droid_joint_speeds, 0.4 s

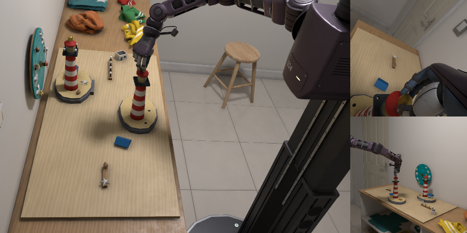R joints 72 65 -99 70 132 -47 -78, 491 -355 281, 0 -1 -100, 53 85 -1, 13, tips 13 27 104, 20 52 105, 5 54 106, -8 34 52, -17 33 46. Torso joints 920. Base. Camera 669 783 1032, -22 -74 -64, -98 14 17

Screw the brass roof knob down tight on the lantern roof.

[0.66, 0.15, -0.95, 0.66, -1.23, 0.99, 2.34, 0.99, 0.001, 0.011, -0.004, 0.000, -0.002, -0.001, 0.000, -0.002, -0.001, 0.000, 0.000, -0.006, -0.002, 0.001, -0.005, -0.002, 0.000, 0.000, 0.000]
